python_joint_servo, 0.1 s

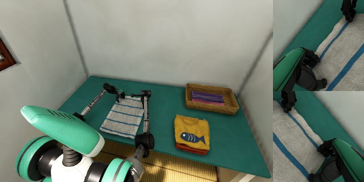R joints 84 7 -24 54 28 -80 -2, 766 -127 823, -4 -2 -100, 95 32 -4, 67, tips 15 7 124, 21 89 125, 4 89 125, -13 87 122, -28 89 109. L joints 88 7 -35 52 35 -76 5, 767 87 822, -3 1 -100, -95 31 3, 51, tips 16 -17 124, 21 -82 125, 4 -85 125, -13 -82 122, -28 -84 109. Torso joints 106. Base. Camera -52 -361 1651, 74 26 -62, 31 -95 -4
right.servo_j([1.474, 0.122, -0.415, 0.950, 0.492, -1.401, -0.039])
right.gripper.move(0.067)
right.move_thumb(0.015, 0.007, 0.124)
right.move_index(0.021, 0.089, 0.125)
right.move_middle(0.004, 0.089, 0.125)
right.move_ring(-0.013, 0.087, 0.122)
right.move_little(-0.028, 0.089, 0.109)
left.servo_j([1.540, 0.125, -0.619, 0.905, 0.610, -1.332, 0.094])
left.gripper.move(0.051)
left.move_thumb(0.016, -0.017, 0.124)
left.move_index(0.021, -0.082, 0.125)
left.move_middle(0.004, -0.085, 0.125)
left.move_ring(-0.013, -0.082, 0.122)
left.move_little(-0.028, -0.084, 0.109)
torso.move(0.106)
base.move(0.000, 0.000, 0.000)

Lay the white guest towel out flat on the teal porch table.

right.servo_j([1.483, 0.127, -0.410, 0.988, 0.490, -1.437, -0.018])
right.gripper.move(0.089)
right.move_thumb(0.015, -0.006, 0.124)
right.move_index(0.021, 0.100, 0.125)
right.move_middle(0.004, 0.102, 0.125)
right.move_ring(-0.013, 0.100, 0.122)
right.move_little(-0.028, 0.099, 0.105)
left.servo_j([1.555, 0.132, -0.609, 0.935, 0.613, -1.371, 0.107])
left.gripper.move(0.074)
left.move_thumb(0.015, 0.001, 0.125)
left.move_index(0.021, -0.095, 0.126)
left.move_middle(0.004, -0.098, 0.126)
left.move_ring(-0.013, -0.098, 0.123)
left.move_little(-0.028, -0.096, 0.106)
